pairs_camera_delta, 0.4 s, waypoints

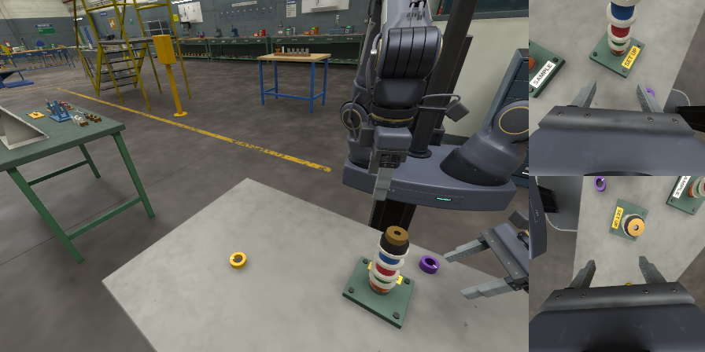R 221 8 471, 6 84 55, -25 54 -80, 80. L 404 202 491, -60 58 55, 21 -55 81, 74. Base. Camera 561, -6 -83 -55

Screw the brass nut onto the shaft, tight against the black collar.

R: position x=-1 y=-1 z=+1 rotation rx=+0.1 ry=+0.0 rz=+0.1 | L: position x=+0 y=+0 z=+0 rotation rx=+0.0 ry=+0.0 rz=-0.1 | base forward=+0 left=+0 turn_left=+0.0
